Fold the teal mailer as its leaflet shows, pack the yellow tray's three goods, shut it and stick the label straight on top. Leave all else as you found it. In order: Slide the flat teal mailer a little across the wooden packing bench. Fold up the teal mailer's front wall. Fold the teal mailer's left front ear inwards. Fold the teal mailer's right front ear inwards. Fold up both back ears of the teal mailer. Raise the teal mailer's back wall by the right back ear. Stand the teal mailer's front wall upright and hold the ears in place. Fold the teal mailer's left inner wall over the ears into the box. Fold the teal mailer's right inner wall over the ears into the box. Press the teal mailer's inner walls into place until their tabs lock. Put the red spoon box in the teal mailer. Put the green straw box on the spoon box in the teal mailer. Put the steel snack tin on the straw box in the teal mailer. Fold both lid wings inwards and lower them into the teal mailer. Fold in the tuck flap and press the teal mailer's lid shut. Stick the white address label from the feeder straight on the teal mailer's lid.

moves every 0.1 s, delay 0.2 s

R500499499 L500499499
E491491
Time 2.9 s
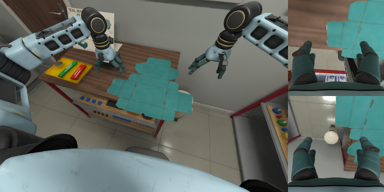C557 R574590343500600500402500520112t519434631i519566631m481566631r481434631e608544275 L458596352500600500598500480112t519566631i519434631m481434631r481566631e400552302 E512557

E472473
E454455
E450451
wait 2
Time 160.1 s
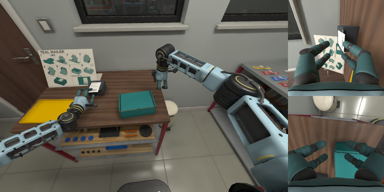C546 R523606376498599514518514403040t519472612i519528613m481528612r481472612e573557309 L416610362494517598501598483030t519524631i519477631m481477631r481523631e380576246 E494546

hold
hold
L501509505
L502519512500499500500
L501523520
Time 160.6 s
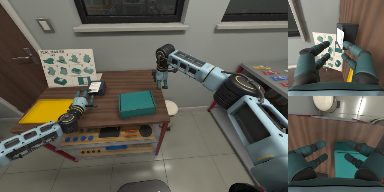C546 R523606376498599514518514403040t519472612i519528613m481528612r481472612e573557309 L416611362493517598501598483030t519524631i519477631m481477631r481523631e380577247 E494546

L500521525
L499514527
L499507525
L499502520
L499500514
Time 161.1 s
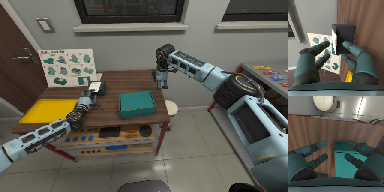C546 R523606376498599514518514403040t519472612i519528613m481528612r481472612e573557309 L415619371492517598502598483030t519524631i519477631m481477631r481523631e385583253 E494546

L499499508
hold
L501499501
hold
hold
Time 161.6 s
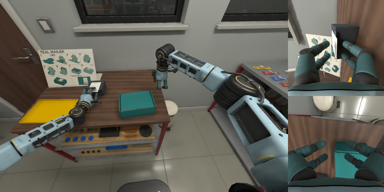C546 R523606376498599514518514403040t519472612i519528613m481528612r481472612e573557309 L415619375492518598502598483030t519524631i519477631m481477631r481523631e387584256 E494546

hold
Lt500494500i500505500m500505500r500495500
L500499500
Lt500494500i500505500m500505500r500495500
Lt500494500i500505500m500505500r500495500
Lt500494500i500505500m500505500r500495500
Lt500494500i500505500m500505500r500495500
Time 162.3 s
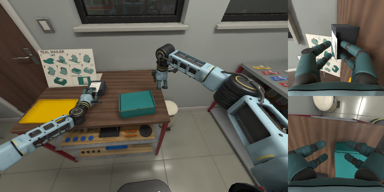C546 R523606376498599514518514403040t519472612i519528613m481528612r481472612e573557309 L415619375492518598502598482019t519517632i519482631m481482631r481518631e387584256 E494546

Lt500494500i500505500m500505500r500495500
L501499499t500494500i500505500m500505500r500495500
L501497499t500494500i500505500m500505500r500495500
L501495499i500505500m500505500r500495500
L501490497498500500500i500505500m500505500r500495500
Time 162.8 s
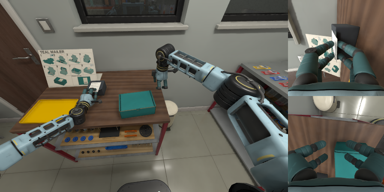C546 R523606376498599514518514403040t519472612i519528613m481528612r481472612e573557309 L415619375492518598502598482002t519507632i519489631m481489631r481511631e387584256 E494546

L501482494496500500500t500497499i500502499m500502499r500498499e492484500
L503463488494500500500t500493497i500507497m500506497r500495497e485472496
L508447480492500499500t500490495i500511494m500510494r500490494e482464493
L525446475492499499500t500491495i500513493m500512494r500488494e487470497
L546457473493499499500
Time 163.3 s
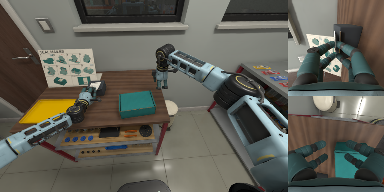C546 R523606376498599514518514403040t519472612i519528613m481528612r481472612e573557309 L415612373492522597502598478000t519505632i519491631m481493631r481507631e383577254 E494546

L564474474495498500500i500513494m500511495r500489495
L574485475497498500500
L578491476498497500500e528519536
L579493476498497500500e535521540
L579494477498497500500e543521543
